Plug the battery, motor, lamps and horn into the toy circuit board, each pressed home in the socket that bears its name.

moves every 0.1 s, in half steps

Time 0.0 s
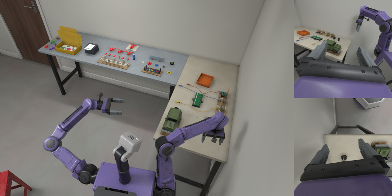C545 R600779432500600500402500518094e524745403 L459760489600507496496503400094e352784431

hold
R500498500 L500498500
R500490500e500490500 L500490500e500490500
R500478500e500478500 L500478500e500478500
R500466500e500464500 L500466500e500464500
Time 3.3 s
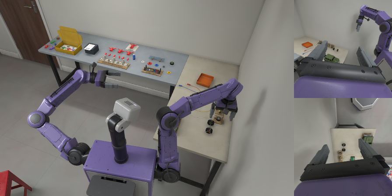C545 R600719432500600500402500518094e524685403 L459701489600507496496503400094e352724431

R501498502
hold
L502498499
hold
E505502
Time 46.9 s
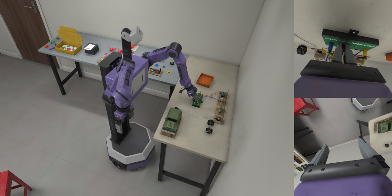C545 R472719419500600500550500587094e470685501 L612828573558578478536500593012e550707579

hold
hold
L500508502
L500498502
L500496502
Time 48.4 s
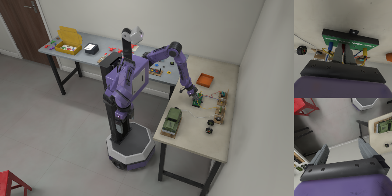C545 R473719419500600500550500587094e470685501 L612828573556580478536500593012e550706581

hold
hold
hold
L496496502502500504500
L486486505505500514500
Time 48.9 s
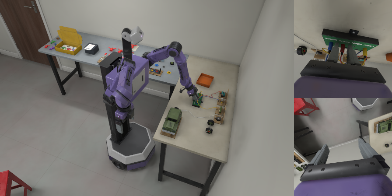C545 R473719419500600500550500587094e470685501 L611828573555581479536500593028e550706581

L477476508509498525500
L465466512512498537500
L455464511514498543503
L448466505517500545500
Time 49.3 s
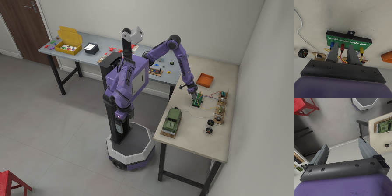C545 R473719419500600500550500587094e470685501 L606823575539591485535501594031e549699592

L443472496517500547500
L442478486517500547500
L443482478517498547500
L445488474517498547500
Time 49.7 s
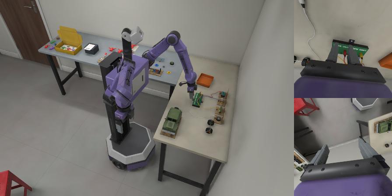C545 R473719419500600500550500587094e470685501 L597820573515599494534501594031e549696603

L447492469515498547500
L448498467515498547500
L450500463515498547500
L452502463517500547500
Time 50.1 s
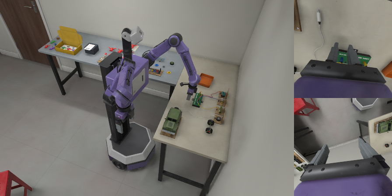C545 R473719419500600500550500587094e470685501 L588819567489599503533501594031e553700603

L454502461515500547500
L454504461515500547500
L456506460515498547500
L458508460517498545500
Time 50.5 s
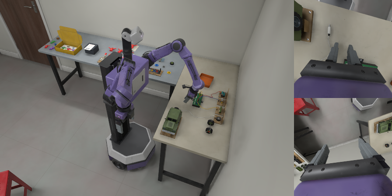C545 R473719419500600500550500587094e470685501 L582819562467594510532501595031e559708598

L459510458517500545500
L459512458517500545500
L462514460515500547500
L466516463515498547500
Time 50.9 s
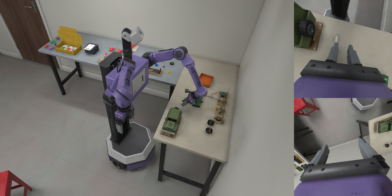C545 R473719419500600500550500587094e470685501 L574821554442579519532500595031e563720590

L473516471515498545500
L482516480514498541500
L489512487511500533500
L495508494
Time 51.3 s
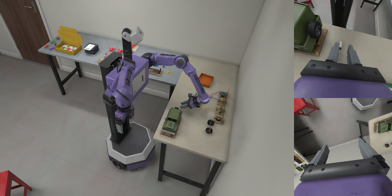C545 R473719419500600500550500587094e470685501 L572824550426563524531500595031e567735583

L498504498503500510500
hold
hold
hold
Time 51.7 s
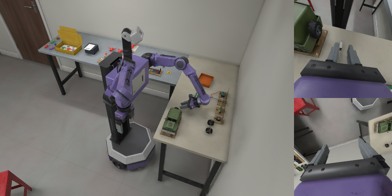C545 R473719419500600500550500587094e470685501 L571824550424560524531500595031e567738583

L484512502
L470526505500498500500
L460540506
L464544506
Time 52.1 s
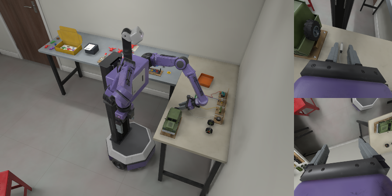C545 R473719419500600500550500587094e470685501 L567828551424560524530500595031e567738583

L476540502
L488530501
L496518500
hold
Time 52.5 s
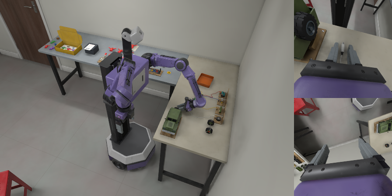C545 R473719419500600500550500587094e470685501 L565833551424560524530500595031e567740582

hold
hold
L498500500500498500469
hold
hold
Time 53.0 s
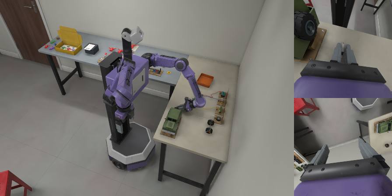C545 R473719419500600500550500587094e470685501 L565833551424560523529500596012e567740582

hold
hold
hold
L504482502497502488500
L509464507492502477500e492426523
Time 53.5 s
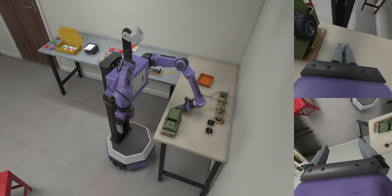C545 R473719419500600500550500587094e470685501 L565832551425562523529500596012e567740582

L520444514488502465500e486394538
L531436523486502459500
L543440532486502457500
L554446537485502455500
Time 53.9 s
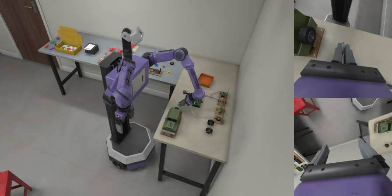C545 R473719419500600500550500587094e470685501 L570823555442579518530501595012e564722589

L558458540485502455500
L563464542485502455500
L563472544485502455500
L565476544485502453500
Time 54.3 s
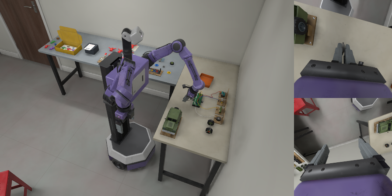C545 R473719419500600500550500587094e470685501 L579818561461591512531501595012e559708597

L565482544485502453500
L565484544485502453500
L565490544485502455500
L565492544485502455500
